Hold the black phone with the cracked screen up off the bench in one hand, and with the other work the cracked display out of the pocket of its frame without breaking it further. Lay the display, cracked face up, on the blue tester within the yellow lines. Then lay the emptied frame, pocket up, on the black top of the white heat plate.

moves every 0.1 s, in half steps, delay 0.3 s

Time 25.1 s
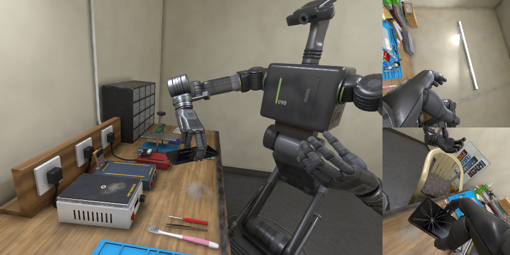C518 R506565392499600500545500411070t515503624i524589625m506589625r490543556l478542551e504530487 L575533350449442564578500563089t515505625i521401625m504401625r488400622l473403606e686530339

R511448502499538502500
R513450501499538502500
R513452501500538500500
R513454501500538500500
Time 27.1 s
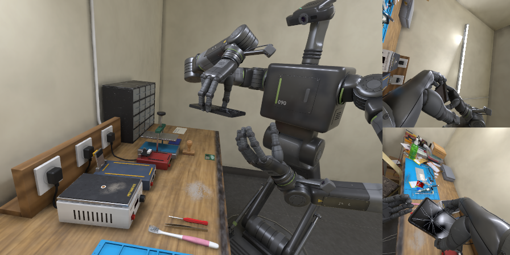C518 R520527391497600502426499433070t515503624i524589625m506589625r490543556l478542551e504505474 L548537374474411538586497552089t515505625i521401625m504401625r488400622l473403606e654562349

R520490501502534501500e521454470 L440508559527508515500
R513492501500524500500e513466482 L440506559527508515500
R507498501500510500500e505486491 L439508561527508515500
L437504560528508516500
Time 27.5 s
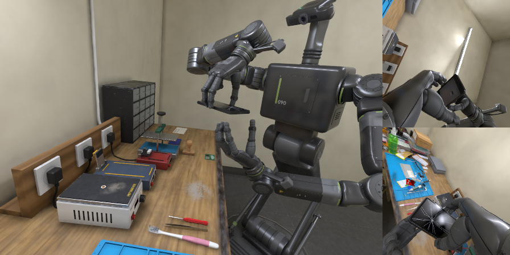C518 R524525391498600503412499453070t515503624i524589625m506589625r490543556l478542551e507495468 L537539385486403522588498547089t515505625i521401625m504401625r488400622l473403606e636571360

L444504555525506514500
L464502538516504509500
L487500515507502504500
hold
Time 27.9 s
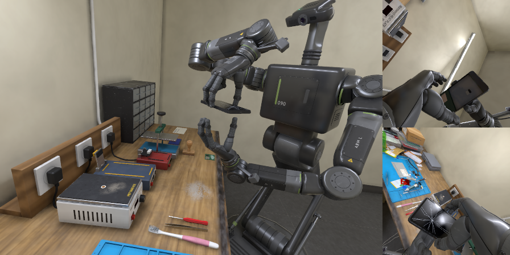C518 R525524390498600503409499459070t515503624i524589625m506589625r490543556l478542551e509491466 L525540396498400504591499542089t515505625i521401625m504401625r488400622l473403606e619576376

hold
hold
hold
hold
